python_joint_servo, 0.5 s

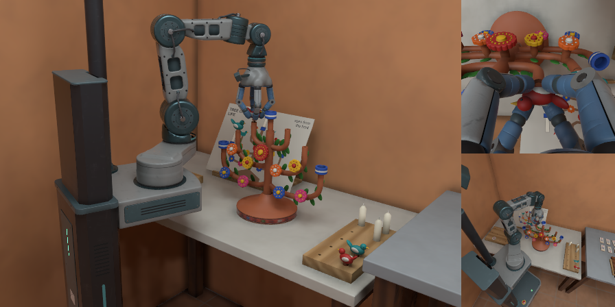R joints -44 59 -15 114 -1 81 -79, 428 48 336, 0 0 -100, 44 90 0, 22, tips 0 -19 157, 20 0 157, 0 21 157, -20 0 157. Torso joints 574. Base. Camera -502 -1307 712, 50 81 -30, 85 -52 2
arm.servo_j([-0.760, 1.025, -0.257, 1.990, -0.009, 1.408, -1.374])
arm.gripper.move(0.022)
arm.move_thumb(0.000, -0.019, 0.157)
arm.move_index(0.020, 0.000, 0.157)
arm.move_middle(0.000, 0.021, 0.157)
arm.move_ring(-0.020, 0.000, 0.157)
torso.move(0.574)
base.move(0.000, 0.000, 0.000)

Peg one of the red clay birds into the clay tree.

arm.servo_j([-0.762, 1.028, -0.257, 2.016, -0.006, 1.382, -1.377])
arm.gripper.move(0.007)
arm.move_thumb(0.000, -0.017, 0.155)
arm.move_index(0.016, 0.001, 0.155)
arm.move_middle(0.000, 0.017, 0.155)
arm.move_ring(-0.015, 0.001, 0.155)
